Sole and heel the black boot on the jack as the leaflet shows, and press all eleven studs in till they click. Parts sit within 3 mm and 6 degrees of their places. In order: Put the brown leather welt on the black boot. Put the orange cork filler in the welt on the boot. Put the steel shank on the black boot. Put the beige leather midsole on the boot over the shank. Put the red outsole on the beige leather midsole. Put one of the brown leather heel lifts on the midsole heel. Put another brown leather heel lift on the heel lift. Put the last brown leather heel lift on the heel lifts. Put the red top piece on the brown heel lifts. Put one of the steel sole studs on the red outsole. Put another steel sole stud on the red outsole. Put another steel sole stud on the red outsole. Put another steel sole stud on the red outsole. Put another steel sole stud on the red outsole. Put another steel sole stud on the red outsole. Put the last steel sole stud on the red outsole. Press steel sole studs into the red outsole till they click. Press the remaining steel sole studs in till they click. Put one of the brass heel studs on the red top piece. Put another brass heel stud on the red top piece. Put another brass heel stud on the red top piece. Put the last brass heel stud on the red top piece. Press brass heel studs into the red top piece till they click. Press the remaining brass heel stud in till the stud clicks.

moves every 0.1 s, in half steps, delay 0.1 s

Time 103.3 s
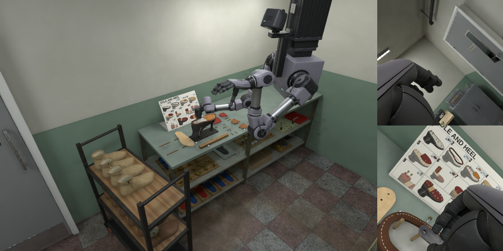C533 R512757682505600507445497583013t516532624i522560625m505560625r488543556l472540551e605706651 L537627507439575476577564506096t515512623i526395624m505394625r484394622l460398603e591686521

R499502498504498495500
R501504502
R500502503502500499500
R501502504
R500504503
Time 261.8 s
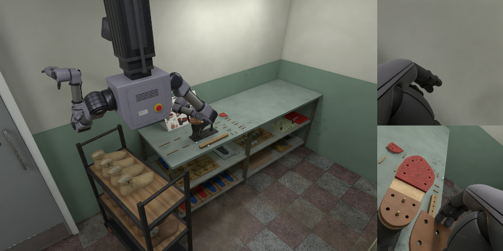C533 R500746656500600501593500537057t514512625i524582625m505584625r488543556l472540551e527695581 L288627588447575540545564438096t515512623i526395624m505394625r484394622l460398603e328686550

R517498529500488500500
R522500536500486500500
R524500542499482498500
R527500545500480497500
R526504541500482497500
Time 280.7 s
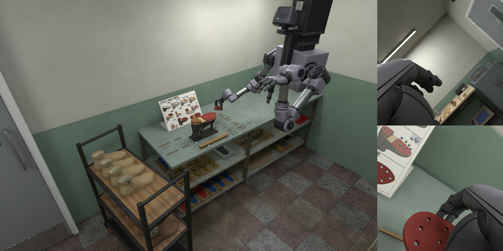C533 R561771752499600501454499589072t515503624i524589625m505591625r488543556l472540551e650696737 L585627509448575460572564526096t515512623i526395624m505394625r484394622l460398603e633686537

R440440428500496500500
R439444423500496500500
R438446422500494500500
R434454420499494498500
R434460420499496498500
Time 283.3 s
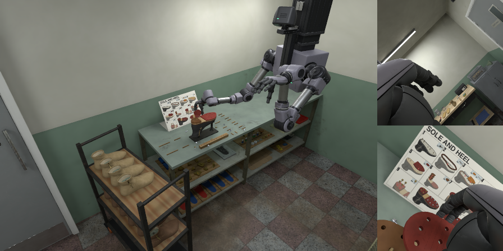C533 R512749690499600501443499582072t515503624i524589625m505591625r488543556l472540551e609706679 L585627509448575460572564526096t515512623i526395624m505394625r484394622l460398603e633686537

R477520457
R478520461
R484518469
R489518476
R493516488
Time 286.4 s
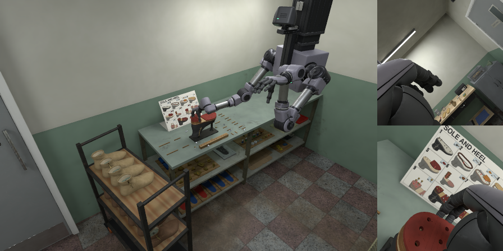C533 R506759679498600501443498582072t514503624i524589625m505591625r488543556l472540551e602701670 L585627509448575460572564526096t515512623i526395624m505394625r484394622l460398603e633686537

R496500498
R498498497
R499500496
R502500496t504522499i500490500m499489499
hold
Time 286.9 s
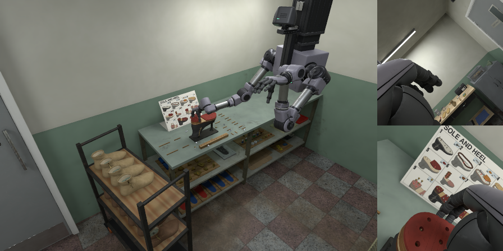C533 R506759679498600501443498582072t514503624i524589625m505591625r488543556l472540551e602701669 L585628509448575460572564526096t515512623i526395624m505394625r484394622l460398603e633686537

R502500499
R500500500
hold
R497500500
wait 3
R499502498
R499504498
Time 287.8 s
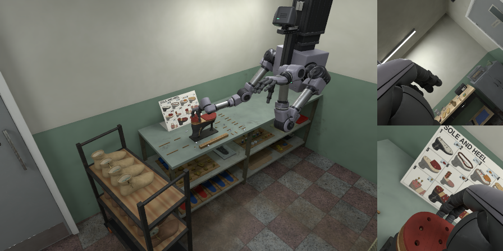C533 R506759679498600501443498582072t515503624i524589625m505591625r488543556l472540551e602701669 L585628509448575460572564526096t515512623i526395624m505394625r484394622l460398603e633686537

R499504498
hold
hold
R500500500
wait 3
Rt501522499i500490500m499489499
hold
hold
R500500500
Rt501517500i500492500m499492499
Rt500506500i500497500m500497500
Rt500499500i500501500m500501500
hold
Ri500501500m500501500
Rt500499500i500501500m500501500
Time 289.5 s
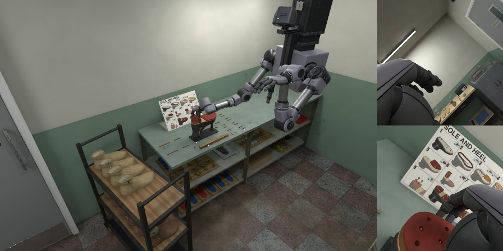C533 R506759679498600501443498582076t515501624i525591625m505593625r488543556l472540551e602702670 L585627509448575460572564526096t515512623i526395624m505394625r484394622l460398603e633686537

Rt500498500i500503500m500503500
Rt500494500i501506500m500505500r500499503l500499502
Rt500496500r500499505l501498505
Rr500499505l501498506
Rr500499506l500499505
Rr500499505l500500504
Rr500499504
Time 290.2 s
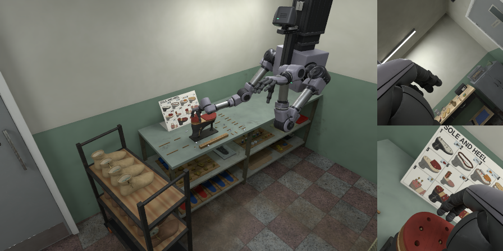C533 R506759679498600501443498582086t515496624i525597625m505597625r488541562l473538557e602702670 L585627509448575460572564526096t515512623i526395624m505394625r484394622l460398603e633686537

R499496498
R499492498
R499482498
R500474500
R500472500
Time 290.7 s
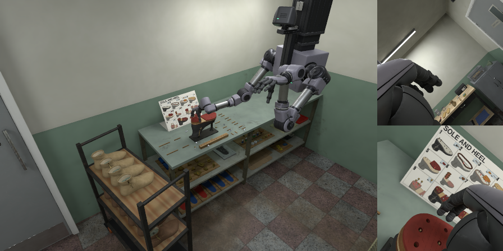C533 R506758679498600501442498582086t515496624i525597625m505597625r489540565l473538559e602702669 L585627509448575460572564526096t515512623i526395624m505394625r484394622l460398603e633686537

R500480500
R500490500r500500501
hold
hold
hold
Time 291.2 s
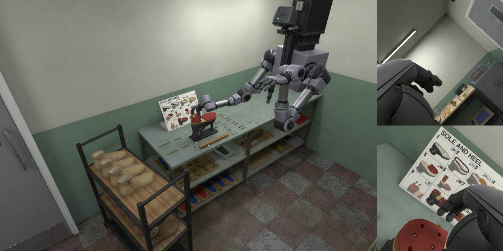C533 R506753679498600501443498582086t515496624i525597625m505597625r489540566l473538559e603702670 L585627509448575460572564526096t515512623i526395624m505394625r484394622l460398603e633686537

Rm500499500
Rt500498500i500503500m500486498
Rt500495500i500505500m500460483
Rt501493499i501507500m500453464
Rt501494499m500463453
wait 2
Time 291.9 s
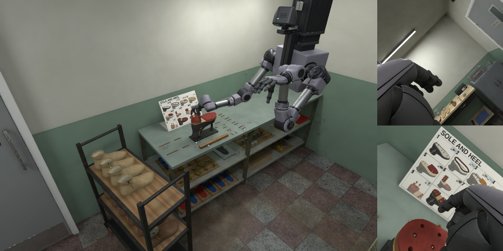C533 R506753679498600501443498582072t515490624i526604625m505548591r489540566l473538559e603702670 L585627509448575460572564526096t515512623i526395624m505394625r484394622l460398603e633686537

hold
Rm500500499
R511502504500502500500t499503501i499493501
R528504514499508498500t500506501i499490501
R553508527495514496500t500509501i499488501
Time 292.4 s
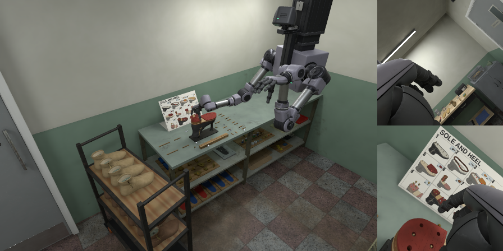C533 R507753679498600501443498582068t515489624i525600625m505543575r489540566l473538559e603702670 L585627509448575460572564526096t515512623i526395624m505394625r484394622l460398603e633686537

R572508538491518494500t500511500i499489497
R590510545490522493500t500511498i499489492
R603512552490526493500t500511493i500490488
R611514556488528491500t500511489i499491487
R613514560487530490500t500510486i499491491
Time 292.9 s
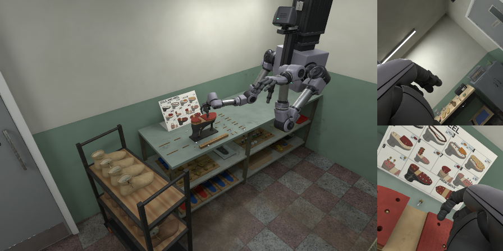C533 R529756689502600493460507591040t516507621i524581616m505543575r489540566l473538559e618710679 L585627509448575460572564526096t515512623i526395624m505394625r484394622l460398603e633686537

R615514558487530490500t500510490i499490496
R612516555487530490500t500510495i499491499
R614522554488530487500t500510498i500495500
R610526549487526482500t500504499
R610532545487526477500t501508498i500493497m500500497r500500498l500500499
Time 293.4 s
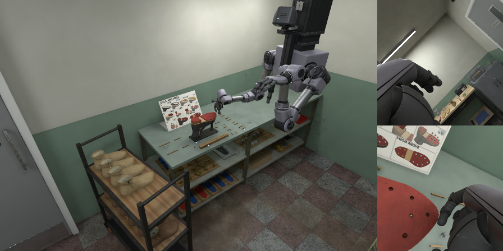C533 R559760703507598480486521597019t516523608i523569610m505543575r489540566l473538559e638714699 L585627509448575460572564526096t515512623i526395624m505394625r484394622l460398603e633686537

R610538539488524474500t500499500i500499500m500500499r500499500l500500501
R609546535488524471500t500501501
R609554530487522467500t500502499i500497499m500500501r500500499l500500499
R607560529487522462500t500499500i500501500m500500501r500501500l500499500
R608562526485520461500t499500500i500501501
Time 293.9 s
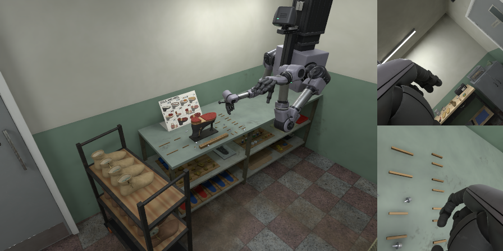C533 R587772712525591467513531594013t516526608i523565608m505543574r489540565l473538559e652709717 L585627509448575460572564526096t515512623i526395624m505394625r484394622l460398603e633686537

R604558524487520462500t499499501r500500501l500500501
R608558526489520463500
R608552526495520466500
R612548528499522468500
R616540530504522472500
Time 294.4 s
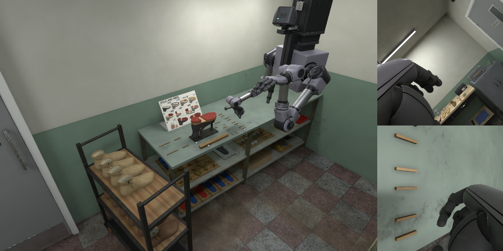C533 R619787718545575452542530586015t515526608i523567610m505543574r489540566l473538560e660704725 L585627509448575460572564526096t515512623i526395624m505394625r484394622l460398603e633686537

R619534535509524476500
R618526536516524478500
R615518536521524481500
R616512537525522483500
R619510538528522484500
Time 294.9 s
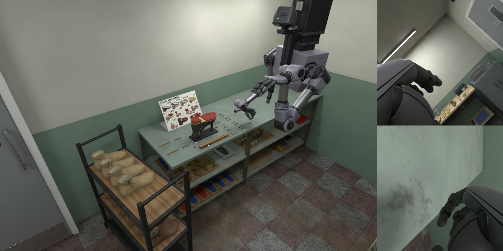C533 R646793727548573451562511578015t515526608i523567610m505543574r489540566l473538560e669701728 L585627509448575460572564526096t515512623i526395624m505394625r484394622l460398603e633686537

R611508536528522484500
R596508530525520486500
R579506525520516490500
R562504518514512492500
R537502512508506494500
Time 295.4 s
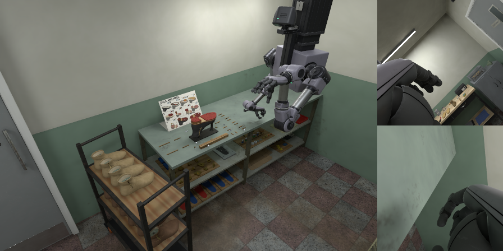C533 R673795735549577459575486564015t515526608i523567610m505543574r489540566l473538560e680696729 L585627509448575460572564526096t515512623i526395624m505394625r484394622l460398603e633686537

R514502505503502498500
hold
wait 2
B503502504
B513508516
B526517533
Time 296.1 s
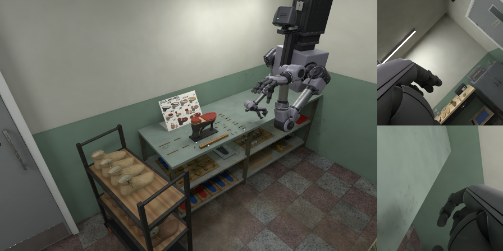C533 R674795736550577460575484564015t515526608i523567610m505543574r489540566l473538560e678696727 L586628508448575460572564527096t515512623i526395624m505394625r484394622l460398603e633686535

B538526548
B545532557
B548534561
R500500500 B546532559
B538526549
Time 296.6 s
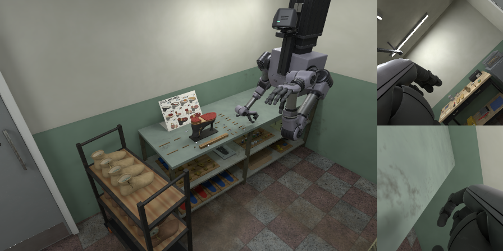C533 R641795712556577470562485577015t515526608i523567610m505543574r489540566l473538560e645696703 L596627472456575451566564539096t515512623i526395624m505394625r484394622l460398603e639686506

B526518534
B512508516
hold
hold
hold
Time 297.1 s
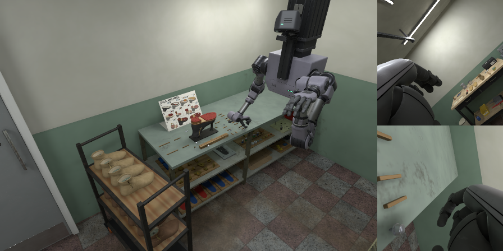C533 R628795700559577475556484582015t515526608i523567610m505543574r489540566l473538560e635696694 L603628457460575448562564545096t515512623i526395624m505394625r484394622l460398603e641686497

hold
hold
hold
R499486498498488501500
R499470498496476505500
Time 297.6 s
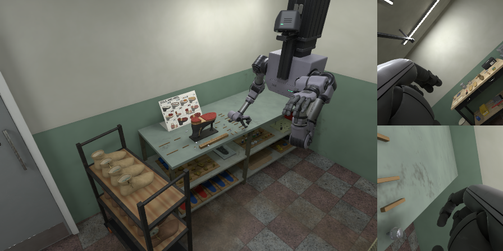C533 R628794700559577476554485583015t515526608i523567610m505543574r489540566l473538560e636696694 L603627457460575447562564545096t515512623i526395624m505394625r484394622l460398603e641686497

R494462499495462506500
R488466501493452508500
R480474500492440509500
R474482505490434510500
R466492508491432512500
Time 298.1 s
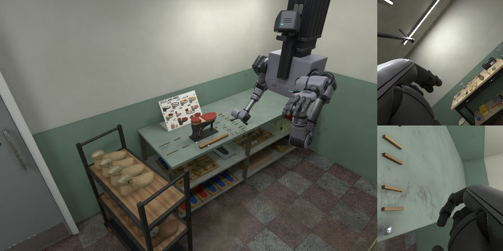C533 R624787701559580497513494599015t515526608i523567610m505543574r489540566l473538560e648691694 L603627457460575447562564545096t515512623i526395624m505394625r484394622l460398603e641686497

R460498513491432512500
R457506513491432512500
R455514514490432513500
R466530511490430513500
R480542507490432513500
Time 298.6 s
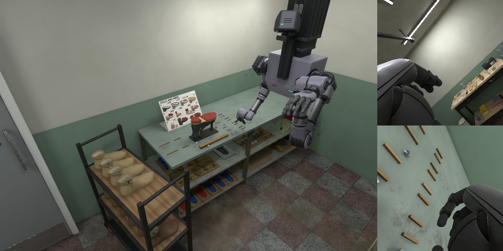C533 R613788705547586520460500592015t515526608i523567610m505543574r489540566l473538560e655689692 L603627457460575447562564545096t515512623i526395624m505394625r484394622l460398603e641686497

R496548501491438512500
R502544499493448510500
R504538499494458509500
R504530499495470506500
R502518499495484504500
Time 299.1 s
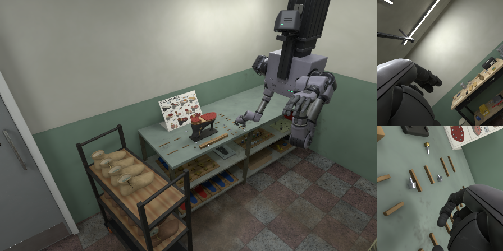C533 R611799706527590533423500564015t515526608i523567610m505543574r489540566l473538560e662688689 L603627457460575447562564545096t515512623i526395624m505394625r484394622l460398603e641686497

hold
hold
R501500502
hold
hold
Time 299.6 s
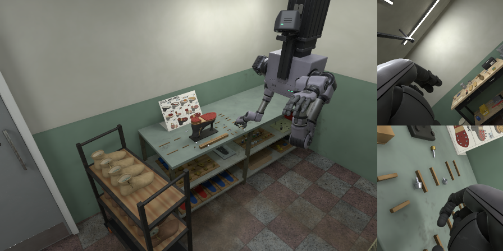C533 R612800706525591533420500561015t515526608i523567610m505543574r489540566l473538560e662688689 L603627457460575447562564545096t515512623i526395624m505394625r484394622l460398603e641686497

hold
R501500502
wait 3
B499501500
B499509499
B499524499
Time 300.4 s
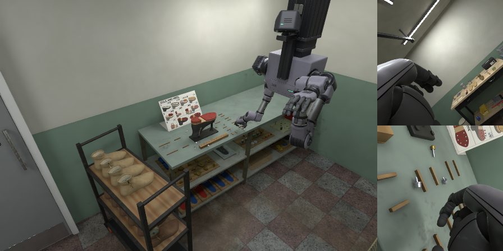C533 R612800706525591533421500561015t515526608i523567610m505543574r489540566l473538560e662688689 L603627457460575447562564545096t515512623i526395624m505394625r484394622l460398603e641686497

B499536499
B499537499
B499527499
hold
hold
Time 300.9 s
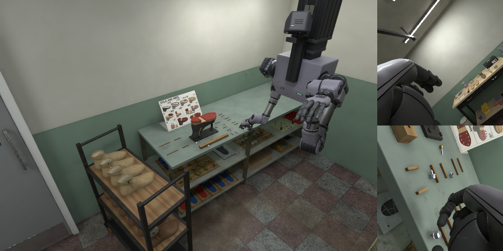C533 R622800693525591532421500561015t515526608i523567610m505543574r489540566l473538560e671688677 L611627445460575448563564544096t515512623i526395624m505394625r484394622l460398603e650686485

hold
R502498509504508499500 B500501500
R505496516509516496500
R505492526515526493500
R503488538520534493500
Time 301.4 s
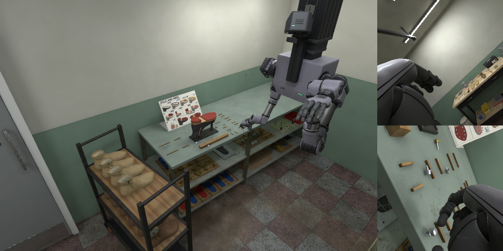C533 R623799697531588535428498569015t515526608i523567610m505543574r489540566l473538560e670689676 L612627445460575448562564545096t515512623i526395624m505394625r484394622l460398603e650686485

R504486542524538492500
R506486544526540491500
R503488540523536490500
R504490535520530493500
R503492523514520495500
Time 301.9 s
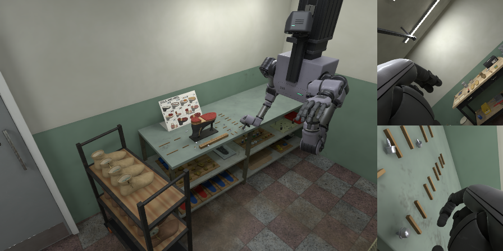C533 R624796708548579538452487587015t515526608i523567610m505543574r489540566l473538560e661695676 L611627445460575448562564545096t515512623i526395624m505394625r484394622l460398603e650686485

R502494516509514496500
hold
hold
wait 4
R499500498
hold
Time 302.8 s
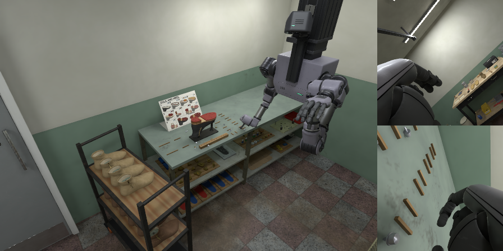C533 R625795709552576538457485589015t515526608i523567610m505543574r489540566l473538560e659696676 L611627445460575448562564545096t515512623i526395624m505394625r484394622l460398603e650686485

hold
hold
R494512489
R486526478501502502500
R481536469
R485538471
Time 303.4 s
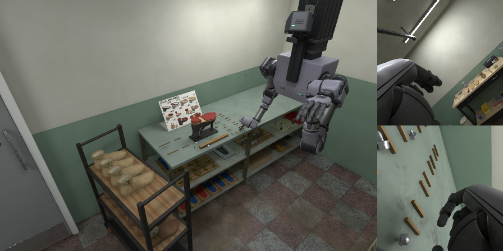C533 R623798706552577538458484589015t515526608i523567610m505543574r489540566l473538560e657698673 L611627445460575448562564545096t515512623i526395624m505394625r484394622l460398603e650686485

R493538480
R497532490
R502524499
R501514502
R500506503
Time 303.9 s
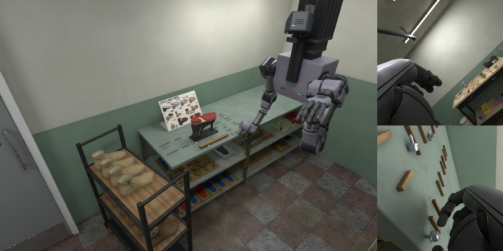C533 R621806703552577538458484589015t515526608i523567610m505543574r489540566l473538560e653705665 L611627445460575448562564545096t515512623i526395624m505394625r484394622l460398603e650686485

hold
hold
hold
R500502500
R502504499
R502506499
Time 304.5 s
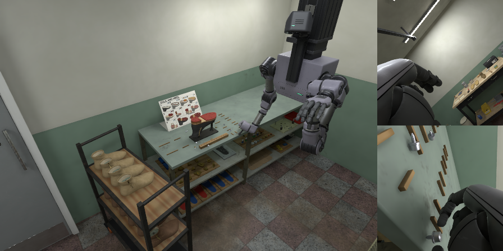C533 R621807703552577538458484589015t515526608i523567610m505543574r489540566l473538560e652705665 L611627445460575448562564545096t515512623i526395624m505394625r484394622l460398603e650686485

hold
hold
hold
Rt500504500i499496500
Rt500505500i499495500
Ri499495500
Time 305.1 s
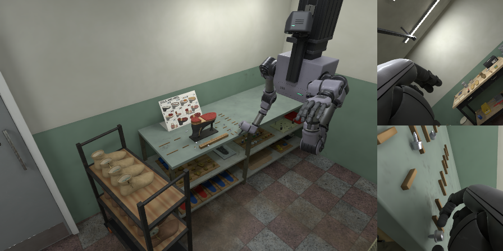C533 R622808703552577538458484589011t515528608i522564610m505543574r489540566l473538560e652706664 L611627445460575448562564545096t515512623i526395624m505394625r484394622l460398603e650686485

Ri499494500
Rt500501500i499495500
Rt500501500i499494500
Rt500503500i499494500
Rt500504500i500497500
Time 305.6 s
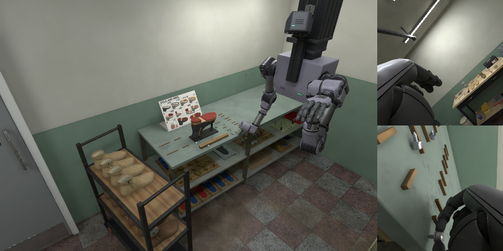C533 R622808703552577538458484589004t515531609i522557611m505543574r489540566l473538560e652706664 L611627445460575448562564545096t515512623i526395624m505394625r484394622l460398603e650686485

Rt501501499i500498498
Rt501503497i500496496m500500497r500500497l500500497
Rt501503498
Rt501505498i500495498m500500497r500500497
Rm500500497r500500497l500500498
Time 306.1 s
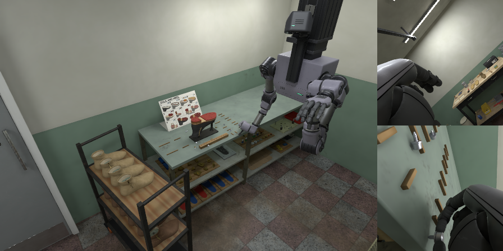C533 R622808703552577538458484589003t515532608i522556609m505543571r489540563l473538557e652706664 L611627445460575448562564545096t515512623i526395624m505394625r484394622l460398603e650686485

Rm500500497r500500497l500500498
Rm500500497r500500497l500500498
hold
Rm500500497r500501498l500501498
R499494498
R496482498
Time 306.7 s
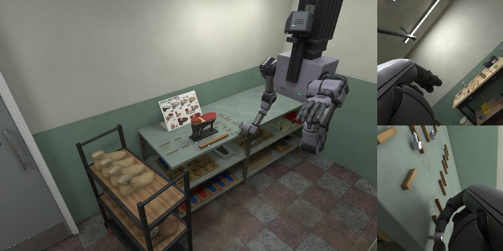C533 R622808703552577538458484589003t515532608i522556610m505544567r488541559l473538554e652706664 L611627445460575448562564545096t515512623i526395624m505394625r484394622l460398603e650686485

R490466497498498501500m500501498r500501498l500501499
R481450495
R466438491500496500500
R447432490500492500500
R434426490502490499500
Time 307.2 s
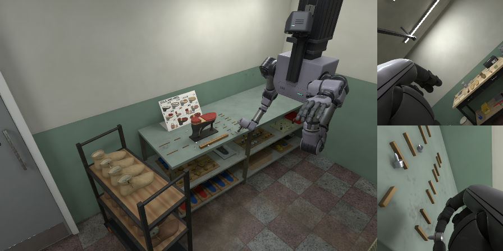C533 R614794701550577539455484588004t515532608i522556610m505545564r488542557l472539553e655700673 L611627445460575448562564545096t515512623i526395624m505394625r484394622l460398603e650686485

R429422489502490499500
R423422485500490500500
R422424487501488502500
R419426486503488500500
R418430485503488500500
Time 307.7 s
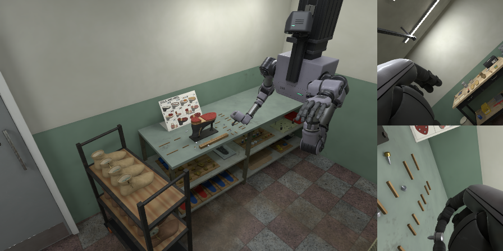C533 R595775698545577545447483583004t515532608i522556610m505545564r488542557l472539553e649695682 L611627445460575448562564545096t515512623i526395624m505394625r484394622l460398603e650686485

R412434484501488502500
R413440485500488500500
R408444485500488500500
R405448484501486502500
R403456481501486502500
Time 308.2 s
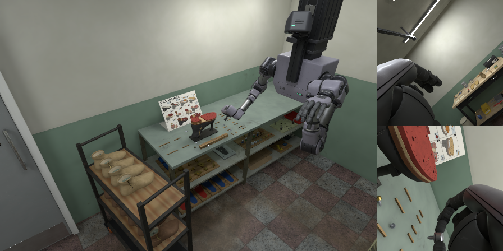C533 R575761695540577549439483577004t515532608i522556610m505545564r488542557l472539553e637693687 L611627445460575448562564545096t515512623i526395624m505394625r484394622l460398603e650686485

R400462481503486500500
R397470480503484500500
R398480482501484502500
R398490482501484502500
R404496483501486502500
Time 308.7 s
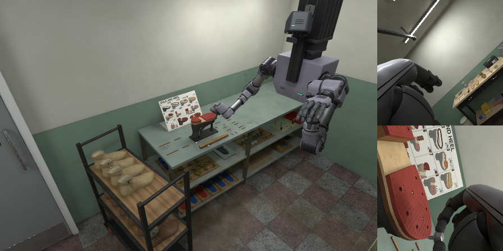C533 R546753690532577556428481567004t515532608i522556610m505545564r488542557l472539553e619697682 L611627445460575448562564545096t515512623i526395624m505394625r484394622l460398603e650686485

R421508485500488503500
R444522490500490503500
R468532494
R488528497
R499520498
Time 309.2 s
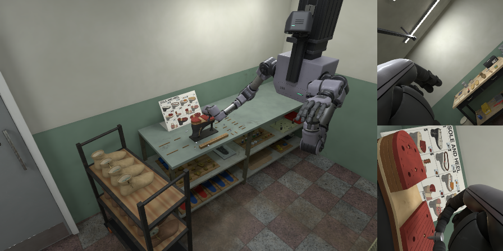C533 R532757687528577558424480563004t515532608i522556610m505545564r488542557l472539553e612702674 L611627445460575448562564545096t515512623i526395624m505394625r484394622l460398603e650686485

hold
hold
hold
hold
R500502500
R500504500
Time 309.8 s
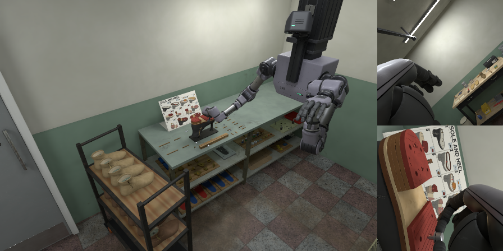C533 R532758687527577558424480562004t515532608i522556610m505545564r488542557l472539553e612703672 L611627445460575448562564545096t515512623i526395624m505394625r484394622l460398603e650686485

R500508503
R500508503
R501508502
R500506500
R500504500
